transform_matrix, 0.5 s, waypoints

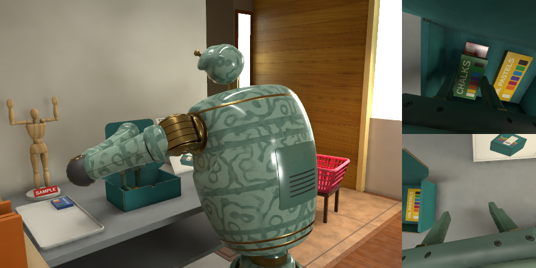R 490 -113 880, 41 10 -91, 24 -97 0, 75. L 502 211 779, 0 -1 -100, -2 -100 1, 44. Base. Camera -623 766 1209, 77 -62 -18, -63 -78 -2
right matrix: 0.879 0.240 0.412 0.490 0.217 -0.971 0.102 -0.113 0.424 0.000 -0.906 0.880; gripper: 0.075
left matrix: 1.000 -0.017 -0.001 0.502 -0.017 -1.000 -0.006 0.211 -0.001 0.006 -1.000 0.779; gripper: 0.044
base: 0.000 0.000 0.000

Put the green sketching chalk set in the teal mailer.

left matrix: 1.000 -0.019 0.005 0.502 -0.019 -1.000 -0.008 0.211 0.005 0.008 -1.000 0.750; gripper: 0.035
